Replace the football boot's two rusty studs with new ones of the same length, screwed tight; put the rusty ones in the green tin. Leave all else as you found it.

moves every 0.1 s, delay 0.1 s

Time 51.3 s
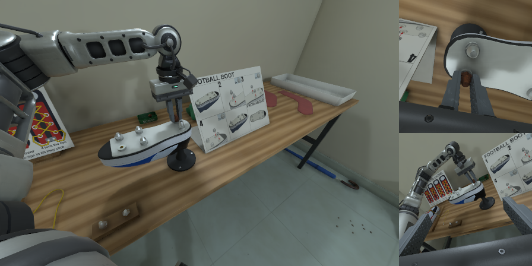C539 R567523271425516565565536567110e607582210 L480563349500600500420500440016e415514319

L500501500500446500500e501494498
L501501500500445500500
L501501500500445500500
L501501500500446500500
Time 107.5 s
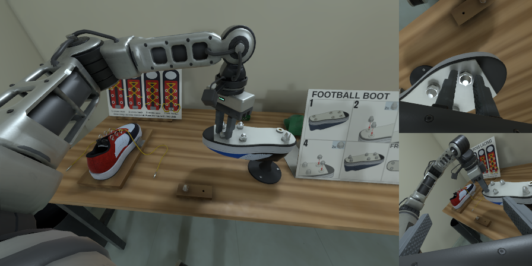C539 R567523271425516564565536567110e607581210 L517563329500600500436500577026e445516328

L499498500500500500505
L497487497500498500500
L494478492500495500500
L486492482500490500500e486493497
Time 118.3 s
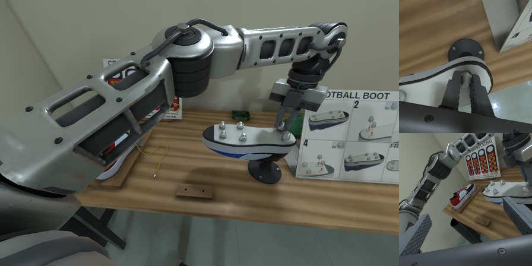C539 R567522271425516564565536567110e607581210 L561562335500600500561500421016e493513312

L500502500500554500500
L500502500500554500500e500500500
L500502500500554500500
L500501500500554500500
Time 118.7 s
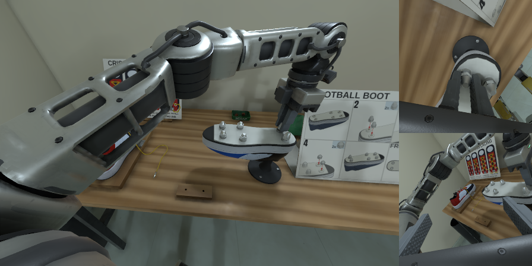C539 R567522271425516565565536567110e607581211 L561562335500600500487500401016e493513312

L500501500500554500500
L500501500500554500500
L500501500500554500500
L500501500500553500500
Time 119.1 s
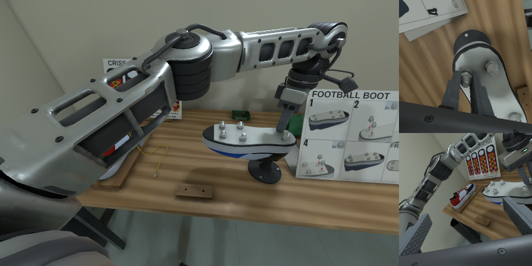C539 R567522271425516564565536567110e607581210 L561562335500600500426500432016e493514312

L500501500500553500500
L500501500500553500500
L500500500500553500500
L500500500500553500500
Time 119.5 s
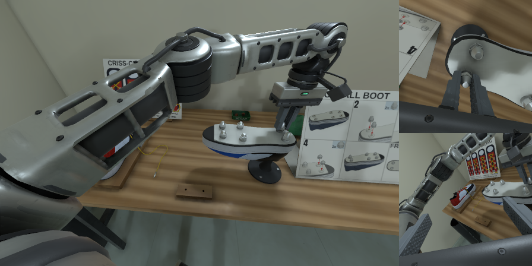C539 R567522271425516564565536567110e607581210 L561562335500600500400500504016e493515312

L500500500500553500500
L500500500500553500500
L500500500500550500500
L500500500500532500500
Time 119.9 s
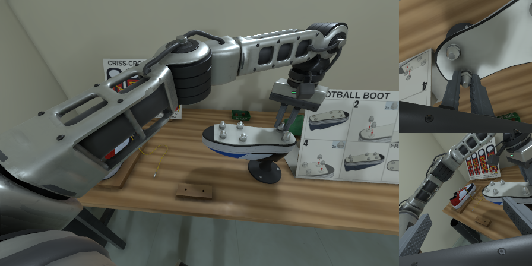C539 R567522271425516564565536567110e607581210 L561562335500600500439500579016e494516313

hold
hold
hold
L500500500500500500510
hold
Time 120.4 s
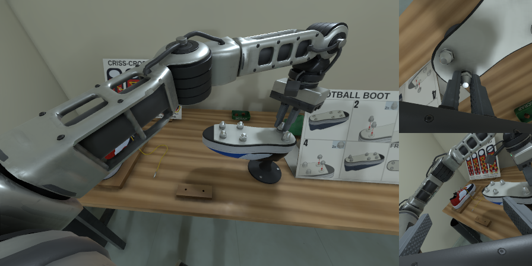C539 R567522271425516564565536567110e607581210 L561562335500600500447500585016e494516313

hold
hold
L500500500500488500500
L500500500500467500500
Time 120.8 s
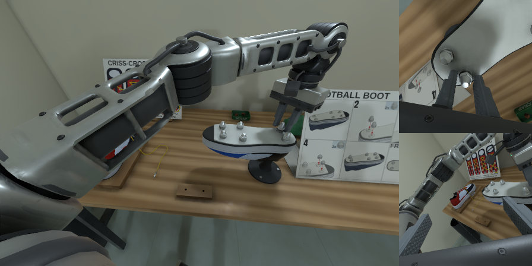C539 R567522271425516564565536567110e607581210 L561562335500600500447500585026e494516313

L500500500500451500500
L500500500500446500500
L500500500500446500500
L500500500500446500500
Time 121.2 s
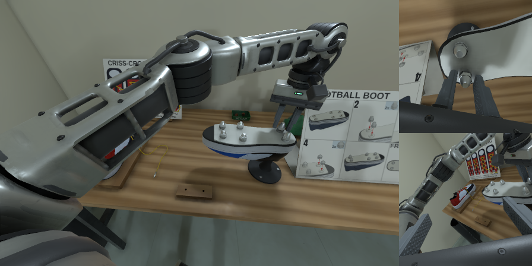C539 R567522271425516564565536567110e607581210 L561562335500600500404500529026e494516312

L500500500500445500500e499494499
L500499500500445500500
L500499500500446500500
L500501500500446500500
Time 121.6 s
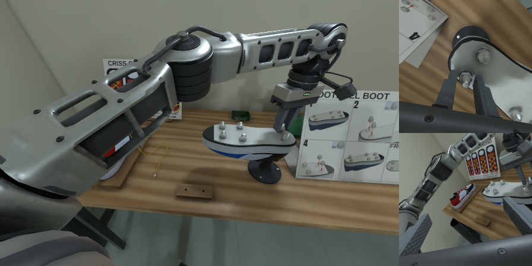C539 R567523271425516564565536567110e607581210 L561562335500600500413500451026e494514312

L500500500500446500500
L500500500500446500500
L500500500500445500500
L500500500500445500500
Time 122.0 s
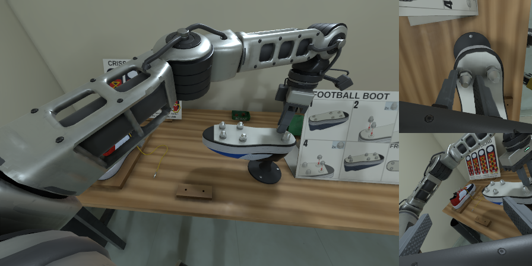C539 R567523271425516564565536567110e607581210 L561562335500600500465500406026e494514312

L500500500500446500500
L500500500500446500500
L500500500500446500500
L500500500500446500500
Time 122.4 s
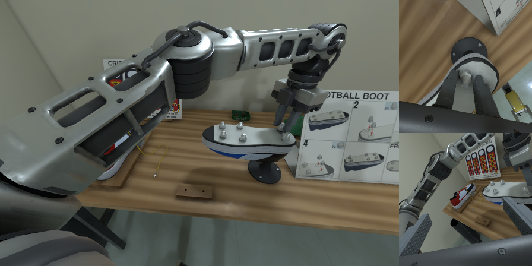C539 R567523271425516564565536567110e607581210 L561562335500600500553500415026e493513312

L500500500500445500500
L500500500500445500500
L500500500500446500500
L500500500500446500500
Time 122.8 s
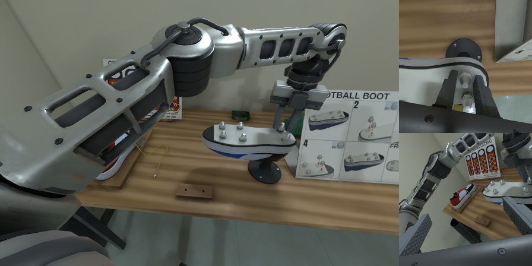C539 R567523271425516564565536567110e607581210 L561562335500600500598500479026e493512311

L500500500500446500500e501493496
L500500500500446500500
L500499500500445500500
L500500500500445500500
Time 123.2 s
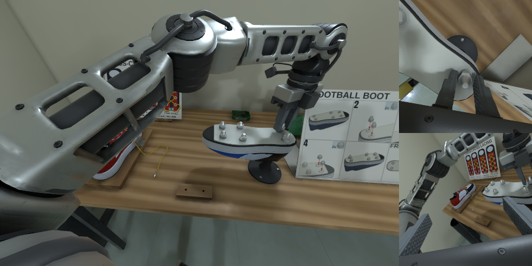C539 R567523271425516564565536567110e607581210 L561562335500600500583500556026e494509310

L500500500500458500500
L500500500500479500500
hold
hold
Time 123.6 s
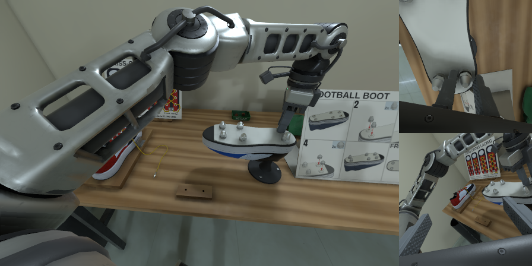C539 R567522271425516564565536567110e607581210 L561562335500600500547500588026e494508310

L500500500500501500474
hold
hold
hold
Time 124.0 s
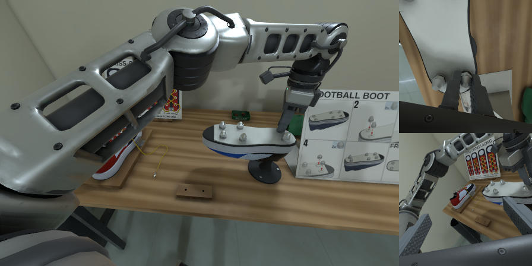C539 R567522271425516564565536567110e607581210 L561562335500600500547500588016e494508310

L500500500500512500500
L500500500500533500500
L500500500500549500500
L500500500500554500500
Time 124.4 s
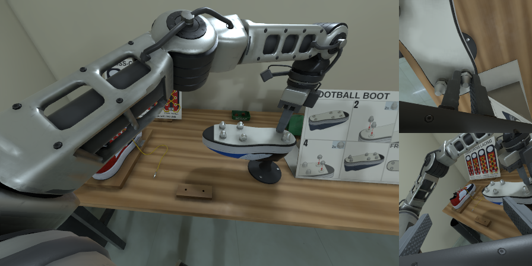C539 R567523271425516564565536567110e607581210 L561562335500600500572500569016e494509310

L500500500500554500500
L500500500500554500500
L500500500500554500500
L500500500500554500500
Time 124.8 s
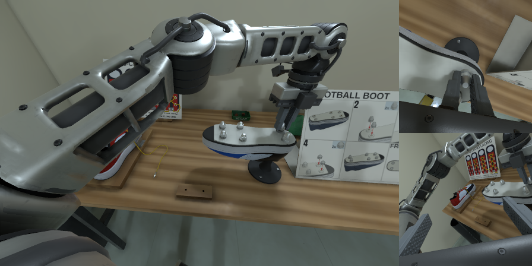C539 R567523271425516564565536567110e607581210 L561562335500600500599500486016e493511311

L500500500500554500500
L500500500500555500500
L500500500500555500500
L500500500500554500500
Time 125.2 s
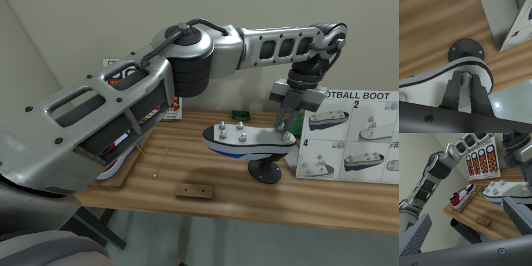C539 R567523271425516564565536567110e607581210 L561562335500600500558500419016e493513312

L500500500500554500500
L500500500500555500500
L500500500500555500500
L500500500500554500500
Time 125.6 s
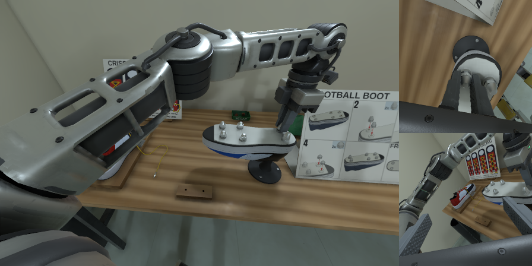C539 R567523271425516564565536567110e607581210 L561562335500600500482500402016e493514312

L500500500500554500500
L500500500500554500500
L500500500500555500500
L500500500500555500500
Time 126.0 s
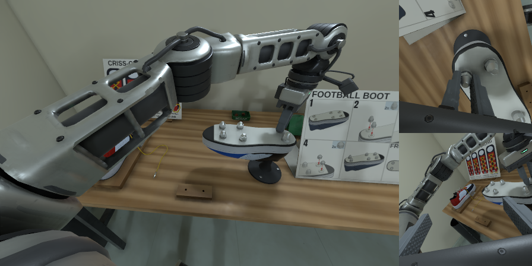C539 R567523271425516564565536567110e607581210 L561562335500600500423500437016e493515312

L500500500500554500500
L500500500500554500500
L500500500500554500500
L500500500500555500500
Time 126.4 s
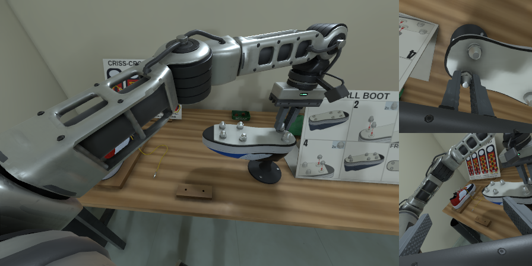C539 R567523271425516564565536567110e607581210 L561562335500600500401500512016e494516313

L500500500500555500500
L500500500500554500500
L500500500500542500500
L500500500500521500500
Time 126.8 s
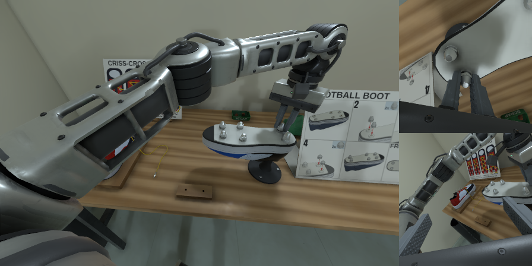C539 R567523271425516564565536567110e607581210 L561563335500600500443500582016e494517313

hold
hold
L500500500500500500510
hold
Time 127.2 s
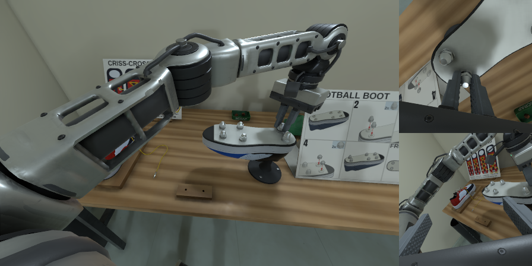C539 R567523271425516564565536567110e607581210 L561563335500600500447500585026e494517313

hold
hold
L500500500500496500500
L500500500500477500500
L500500500500456500500e499495499
